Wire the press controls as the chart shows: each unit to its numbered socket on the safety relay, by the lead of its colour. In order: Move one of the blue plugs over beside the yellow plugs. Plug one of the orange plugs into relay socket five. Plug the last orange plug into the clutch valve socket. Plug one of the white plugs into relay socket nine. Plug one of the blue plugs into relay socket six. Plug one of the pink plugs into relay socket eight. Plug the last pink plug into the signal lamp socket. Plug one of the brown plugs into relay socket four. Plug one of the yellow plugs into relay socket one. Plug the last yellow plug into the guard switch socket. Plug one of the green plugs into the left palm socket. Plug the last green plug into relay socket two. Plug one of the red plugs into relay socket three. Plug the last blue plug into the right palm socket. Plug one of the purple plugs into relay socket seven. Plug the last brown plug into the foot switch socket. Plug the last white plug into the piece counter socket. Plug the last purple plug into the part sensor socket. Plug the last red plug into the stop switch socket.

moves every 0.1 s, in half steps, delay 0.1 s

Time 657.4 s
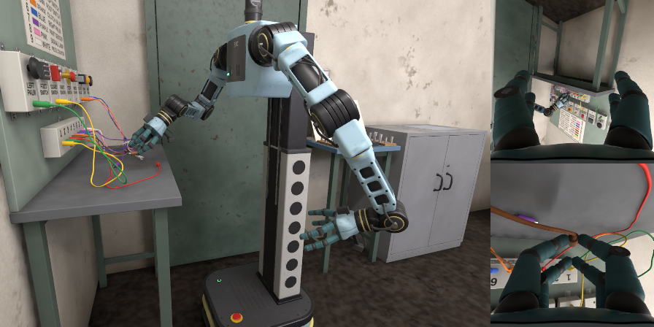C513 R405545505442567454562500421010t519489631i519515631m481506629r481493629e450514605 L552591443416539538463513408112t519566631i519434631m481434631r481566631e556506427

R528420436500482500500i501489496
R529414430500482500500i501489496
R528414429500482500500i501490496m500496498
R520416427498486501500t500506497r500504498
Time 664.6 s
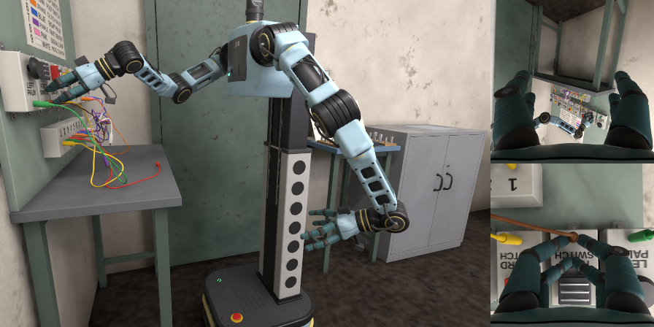C513 R373500452417548473530499405008t519490630i519513631m481505628r481494629e435492538 L553591443416539538463512408112t519566631i519434631m481434631r481566631e556506427

R490502500492502520500t500518491m500480488
R490502500493500517500
Rt499518491
R489502498497500507500i501474487
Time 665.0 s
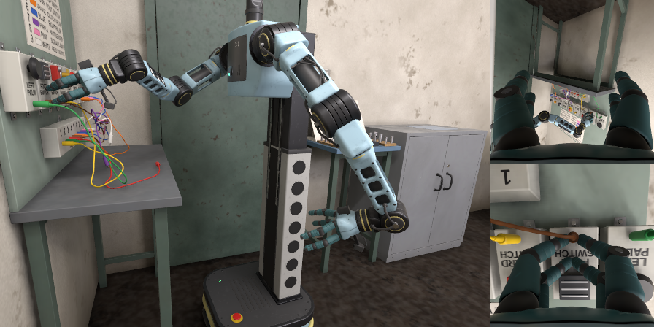C513 R373500452412539472530499405008t519490630i519513630m481505628r481494629e435495540 L553591443416539538463512408112t519566631i519434631m481434631r481566631e556506427

hold
hold
hold
hold
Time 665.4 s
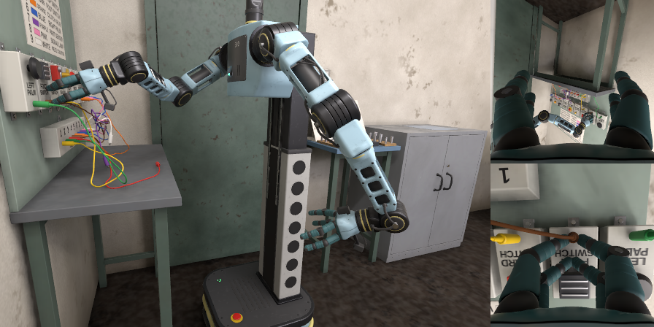C513 R373500452412537471530499405008t519490630i519513630m481505628r481494629e435495541 L553591443416539538463512408112t519566631i519434631m481434631r481566631e556506427

R497500502
R505500504
R506500505
hold
